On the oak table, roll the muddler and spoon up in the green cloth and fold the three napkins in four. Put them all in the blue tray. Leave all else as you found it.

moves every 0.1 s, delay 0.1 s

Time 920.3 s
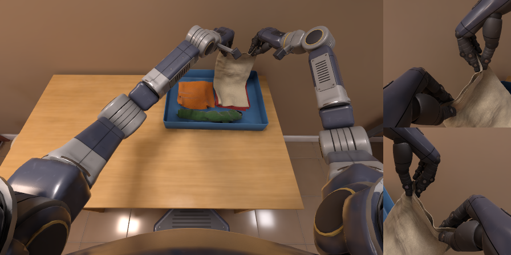C560 R563613403477591535451458576000t515542625i522553626m505552626r487547622l473549610e593598292 L535612403523591535451542424000t514462626i520448626m503449627r488453621l472451609e456592310 E500560

R499515515 L499515515
R499510510 L499510510
R499506506 L498506505
L498502501
hold
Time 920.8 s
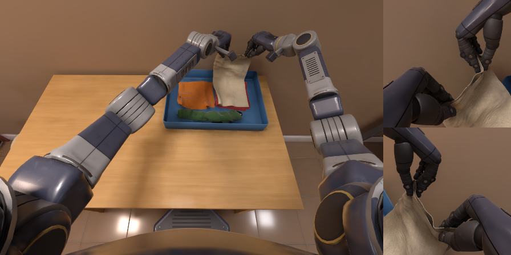C560 R562621411477591535451458576000t515542625i522553626m505552626r487547622l473549610e588595298 L535620411523591535451542424000t514462626i520448626m503449627r488453621l472451609e462588311 E500560

hold
hold
R499499499
hold
hold
hold
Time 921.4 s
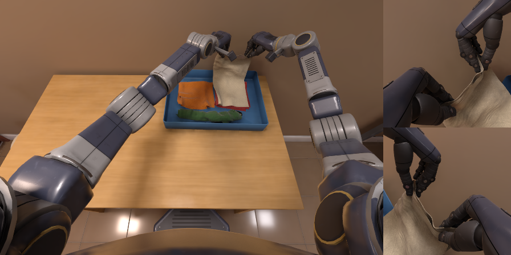C560 R562621412477591536451458576000t515542625i522553626m505552626r487547622l473549610e588595298 L535620412523591535451542424000t514462626i520448626m503449627r488453621l472451609e462588311 E500560

hold
R499501495 L499501494
R498504491 L498504490
R498507488501500501500 L498507487501500499500
R499509486 L498508486502500499500
R498509485502499501500 L498510484
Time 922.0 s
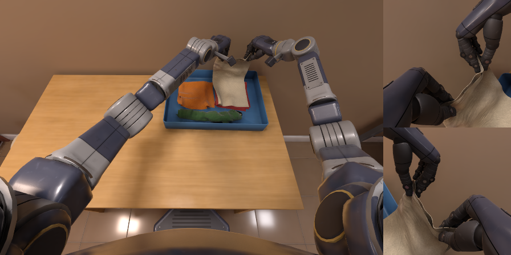C560 R562624408476590536451456576000t515542625i522553626m505552626r487547622l473549610e589598295 L535623408524590536451543424000t514462626i520448626m503449627r488453621l472451609e459592310 E500560

R498510484 L497510484501500499500
R498511484502500501500 L498511483502500499500
R499511484 L498511483502500499500
R499512483502500501500 L498512483502500498500
R498513482502500501500 L498513482502500498500
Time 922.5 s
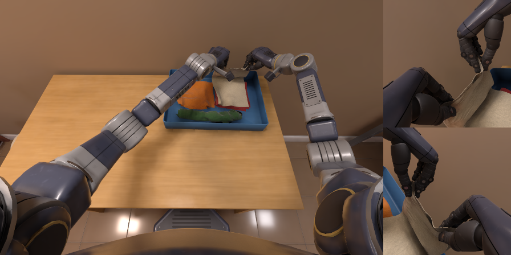C560 R562630400475588539452453574000t515542625i522553626m505552626r487547622l473549610e589607287 L534629400525588539452547426000t514462626i520448626m503449627r488453621l472451609e455602304 E500560

R498513481502500502500 L498513481502500499500
R498513482502500502500 L497513482502500499500
R499513483502500501500 L498513483502500498500
R498513483502500501500 L498513483502500499500
R498513483e496510484 L498514483502501499500
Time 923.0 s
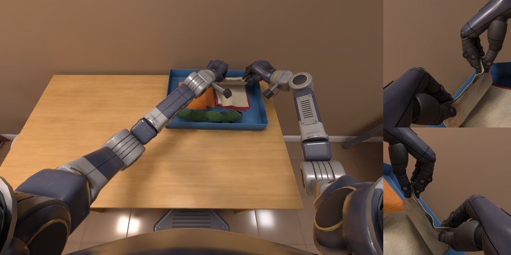C560 R561638391472586543453449572000t515542625i522553626m505552626r487547622l473549610e586616276 L534637391528586543454551428000t514462626i520448626m503449627r488453621l472451609e452612296 E500560

R498514483501500501500e496509484 L498515483
R498515483502499501500 L498515482502500499500
R498515483502499501500 L498515482502500499500
R499513484501500501500 L498514484501500499500
R499511486501500501500 L498512487501500499500
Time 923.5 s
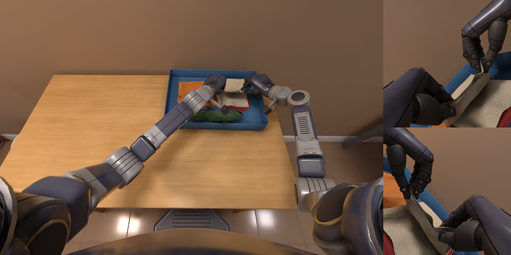C560 R561646382470584546454445570000t515542625i522553626m505552626r487547622l473549610e582622267 L533646382529584545454554430000t514462626i520448626m503449627r488453621l472451609e450620285 E500560

R498508490 L499509490501500499500
R498506493501500500500 L499505493
L499502496
L499500499501500500500
hold
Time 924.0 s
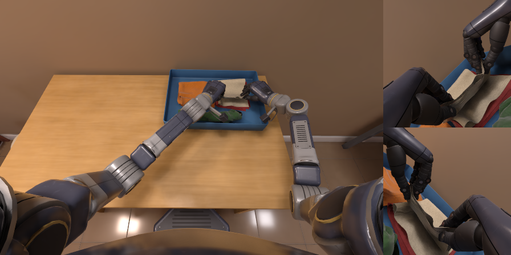C560 R560650379469583547455444569000t515542625i522553626m505552626r487547622l473549610e579625262 L533649378530583547455556430000t514462626i520448626m503449627r488453621l472451609e451623280 E500560

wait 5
L500499500
hold
L499499499
hold
R499500498 L499500499
R500503498 L499503498
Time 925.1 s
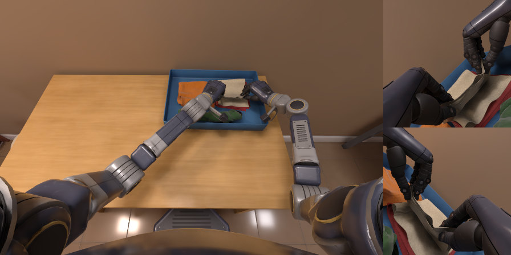C560 R560650379469583547455444569000t515542625i522553626m505552626r487547622l473549610e579625262 L533649379530583547455556431000t514462626i520448626m503449627r488453621l472451609e451623280 E500560

R500506497 L498505498
R499508496501500501500 L498508499501500499500
R499509496 L498508499
R499508496 L499507498
R499504497501500500500 L499504498
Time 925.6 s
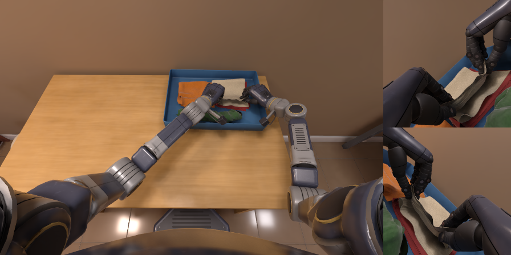C560 R561654377469582547455443569000t515542625i522553626m505552626r487547622l473549610e577626261 L532653378531582548455557431000t514462626i520448626m503449627r488453621l472451609e451624279 E500560

hold
R499500499
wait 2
Rt503530486i498481492 Li499519492m502511494
Rt502522490i498487494m499494496r500502500l500502500 Lt503475490i500513495m502507496r500497500l500497500
Rt501506497i500497498m499500498r500507500l500504499 Lt501490496i500502498m502500497r500493500l500494500
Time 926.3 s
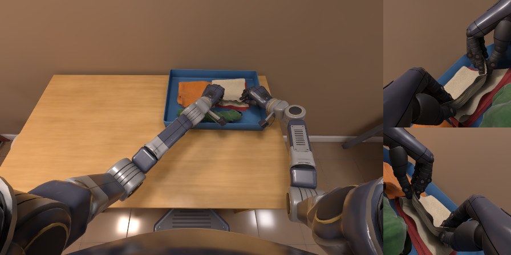C560 R561655377469582548455443569000t515542625i521553626m505552626r487547622l473549610e577626261 L533654378531582548455557431000t514462626i520448626m503449627r488453621l472451609e452624278 E500560

Rt501496499i501502499m499504499r500508500l499507500 Lt500500498i500496499m501495498r500492500l500493500
Rt501495500i501502499m500504500r500507500l500506500 Li499494500r500493500
Rt500495500i500502499m500504500r500504500l500506500 Li500493499m500496499l500495500
Rm500502500 Li500496499m500498500
Rt500499500i500501500 Li500499500m500499500
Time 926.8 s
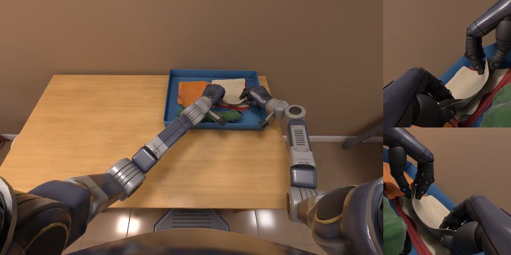C560 R561655377469582548455443569003t515538624i521556625m504556625r488556622l473557609e577626261 L533654378531582548455557431003t515462624i521444626m504444625r488444621l473443609e452624278 E500560

Rt500498500i500502500m500502500r500502500l500503500 Lt500503500i500499500m500499500r500497500l500497500
Rr500502500 Lm500499500
Rt500497500i500503500m500503500r500504500l500504500 Lt500504500i500498500m500497500r500496500l500496500
hold
Rt500496500i500504500m500504500r500504500l500504500 Lt500504500i500497500m500496500r500496500l500496500
Rm500503500
Rt500498500i500502500 Li500498500
hold
Rt500498500i500502500m500502500r500502500l500502500 Lt500502500i500498500m500498500r500498500l500498500
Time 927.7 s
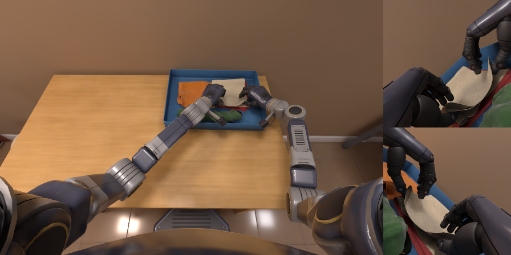C560 R561655377469582548455443569017t515531624i521563625m504563625r487564622l473566609e577626261 L533654378531582548455557431017t515469624i521437625m504437625r488436621l472434609e452624278 E500560

Li500498500
Rr500502500
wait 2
R501498497 L498499498i500499500m500499500
R503498495t500499500m500501500 L497498496t501501500
R504498494 L496498493
R505497492i500501500r500501500l500501500 L495498492i500499500r500499500l500499500
R505497491 L494497492
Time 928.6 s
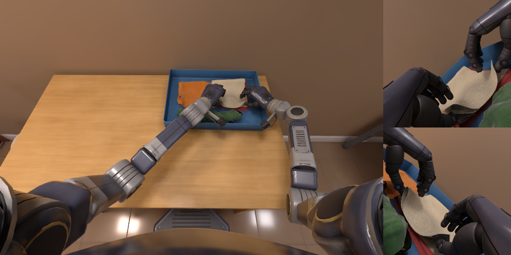C560 R562655376469582548455442569020t515529624i521564625m504565625r487565622l473567609e577627260 L532654377531582548455557431021t515471624i521435625m504435625r488435621l472433609e451625277 E500560

R504496492t500498500i500502500m500501500r500502500l500502500 L494496492t500502500i500499500m500499500r500498500l500498500
R503493492 L494494492
R503490492t501497500i500502500m500502500r500502500l500502500 L494491493t500503500i500498500m500497500r500498500l500498500
R503486492499501500500m500502500 L495487492500499500500e493501498
R502483492499501499500t500497500i500503500m500503500r500503500l500503500 L494485492t500503500i500497500m500497500r500497500l500497500e493501498
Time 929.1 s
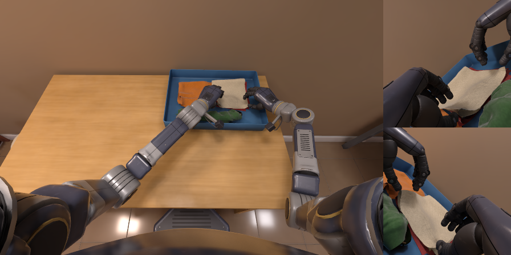C560 R565652372469582548455442569024t515527624i521566625m504566625r487567622l473569609e576628256 L529651373531582548455557431024t515473624i521434625m504434625r487433621l472431609e448627274 E500560

R502481492499501499500t500498500 L494483492499499500500
R502479491t500497500i500503500m500503500r500503500l499503500 L494481490499499501500t500503500i500497500m500497500r500497500l500497500
R503477488499501500500i500502500e502500493 L493479487499499501500l500498500
R504476485499502499500t500497500i500503500m500504500r500503500l500503500 L492477484499498500500t500503500i500496500m500496500r500497500l500497500
R504473482499503499500 L491473481499497501500l500497500
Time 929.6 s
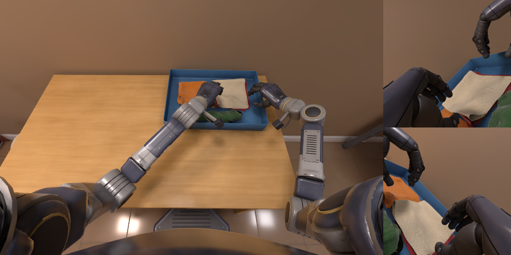C560 R567641367470583547456444571032t515523624i521570625m504570625r487571622l472573609e575628253 L526641368529583547456555429032t515477624i521430625m504430625r487429621l472427609e445628271 E500560

R504471481499503499500t500496500i500504500m500504500r500504500l500504500 L490471479499497501500t500504500i500496500m500496500r500496500l500496500
R504472481499503499500 L490472479499497501500
R504475483499502500500t500496500i500504500m500503500r500504500l500504500 L492475481499498501500t500504500i500496500m500497500r500496500l500496500
R503480487499502500500t500497500 L494480485499498500500m500498500
R502487491m500502500 L496487490
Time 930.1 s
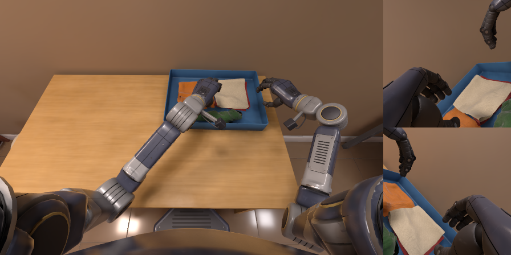C560 R570627357474584547460446574041t515519624i521575625m504575625r487576622l472577609e573629249 L521627358525584547459554426041t515481624i521425625m504425625r487424621l472422609e444629266 E500560

R500494495 L498494495
R499498498 L499498498
hold
hold
hold
R499498496499500500500t500497500i500503500m500503500r500503500l500503500 L494498496t500503500i500498500m500497500r500497500l500497500
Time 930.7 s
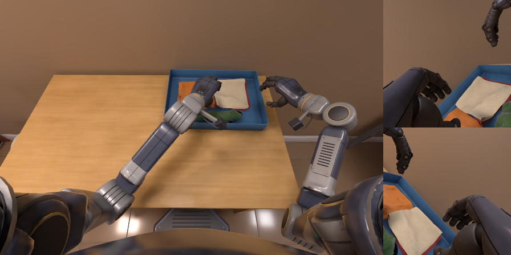C560 R570624355475585547460447575045t515517624i521577625m504577625r487577622l473579609e573629249 L520623355525585547460553425044t515483624i521423625m504423625r487423621l472421609e444630265 E500560

R499497493499501499500t500496500i500504500m500504500r500504500l500504500 L487497494499500501500t500505500i500496500m500496500r500496500l500496500
R499495490t500495500i500505500m500505500r500505500l500504500 L481495492499499501500t500506500i500495500m500495500r500495500l500495500
R499495488499501499500l500503500 L477495490
R499494486t500495500i500505500m500504500r500505500 L474495488499499500500t500505500i500496500m500495500r500496500l500496500
R499493485499501500500i500503500r500503500l500504500 L471494487498499501500
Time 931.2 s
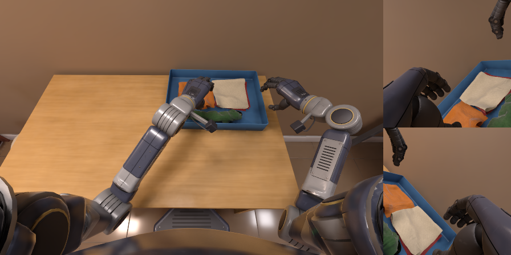C560 R570622351477586546461448576055t515512624i521582625m504582625r487582622l473584609e571630247 L511622351524586546460552424055t515488624i521418625m504418625r487418621l472415610e443631259 E500560

R499493484498502499500t500495500i500505500m500505500r500505500l500503501 L468493486t500505500i500495500m500495500r500495500l501498500
R499493482498502499500i500503500m500503500r500503500l500504500 L466493485498500501500i500497500l500498500
R499493481498501499500t500495500i500505500m500505500r500505500l500505499 L464493484498499501500t500505500i500495500m500495500r500494500l500495499
R499492481498501499500r500503500l500503499 L463492484498499501500t500503500i500497500m500497500r500497500l500497499
R499492481498502499500t501494500i500505500m500506500r500506500l499506498 L462492484498499501500t500505500i500494500m500495500r500495500l500495498
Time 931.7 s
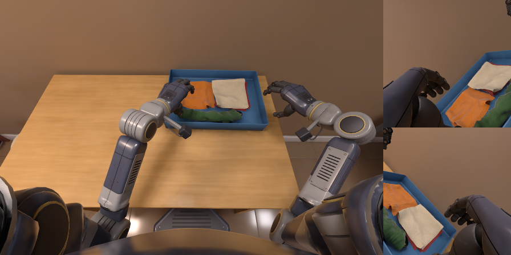C560 R570618341479587544462451579067t514506624i521588625m504588625r487589622l473590609e565631245 L493618343522587544461549422068t515495624i521412625m504411625r487411621l472410609e444632246 E500560

R500492481498502499500t501497500m500503500r500503500l500503499 L462492484498499501500t501503500i500497500m500498500r500498500l500497499
R500492481498501499500t500494500i500506500m500505500r500506500l500505498 L463493484498499501500t501506500i500494500m500494500r500494500l500494497
R499493482498501500500t500496500i500503500r500503500l500503499 L464493485498499501500t500503500i500498500m500497500r500497500l500496499
R499493483498502500500t500494500i500505500m500506500r500506500l500504498 L466493485498499501500t500506500i500495500m500494500r500494500l500494497
R499493484t500497500r500503500 L469494486498500501500t500503500i500498500m500497500r500497500l499496498
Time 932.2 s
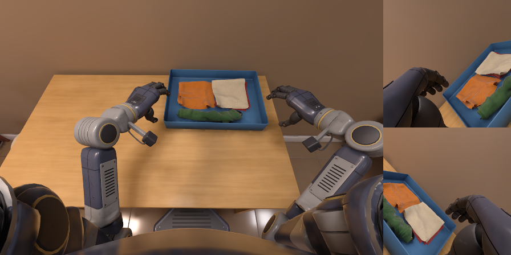C560 R570614331482589542465455582081t515498624i521595625m503595625r487595622l472596606e560632244 L472614335520589541462546420080t515501624i521406625m504405625r487405621l473405607e448632238 E500560

R500494485499501499500t500495500i499506500m501505500r500505500l500504498 L471494488498500501500t500506500i500494500m500494500r500494500l499495498
R500495486498501499500 L474495489t500503500i500497500m500497500r500497500l500498500
R499496488t500495500i500505500m500505500r500505500l499504498 L478495490499499501500t500505500i500495500m500494500r500494500l500496498
R500496491499501500500m500504500r500504500 L483496491m501497500r500497500
R500497493t500496499i500504499m500505500r500505499l500504498 L488497494t500505499i500495499m501494500r500495500l500495497
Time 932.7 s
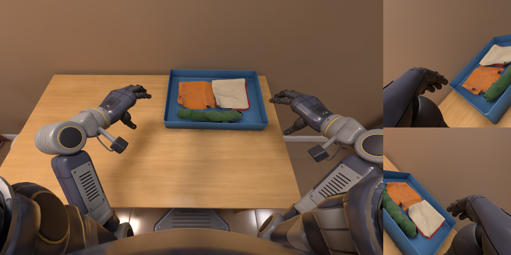C560 R570612324484590540466457584096t515491624i521603625m504602625r487602622l472601604e558632243 L458611329518590539462543418095t515508624i521398625m503398625r487397622l472399604e450632238 E500560

R500498495 L492499496499500500500
Ri500503499 L496499498m500497500l500498499
Rm500501500
hold
hold
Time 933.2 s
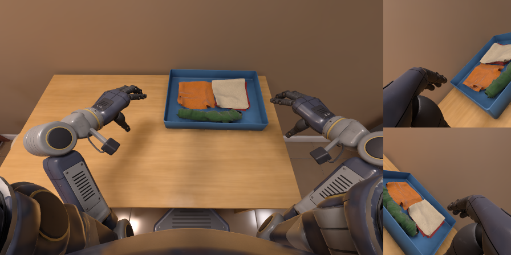C560 R570611323484590539466457584096t515488623i521606624m504606626r487606621l472605602e557632243 L455611328518591538461542418096t515512623i521395624m504394625r487394622l472395602e450632240 E500560

hold
hold
hold
hold
hold
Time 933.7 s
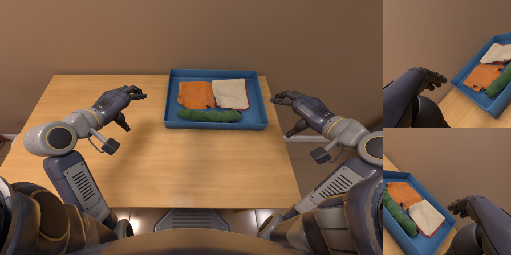C560 R570611323484590539466457584096t515488623i521606624m504606626r487606621l472605602e557632243 L455611328518591538461542418096t515512623i521395624m504394625r487394622l472395602e450632240 E500560

hold
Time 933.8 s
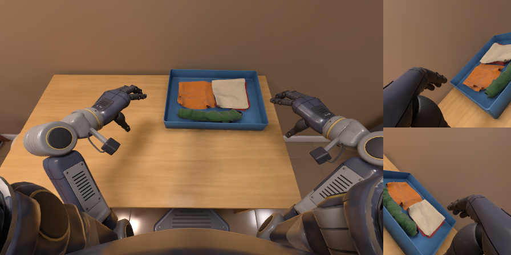C560 R570611323484590539466457584096t515488623i521606624m504606626r487606621l472605602e557632243 L455611328518591538461542418096t515512623i521395624m504394625r487394622l472395602e450632240 E500560

hold
hold
hold
hold
hold
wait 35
done
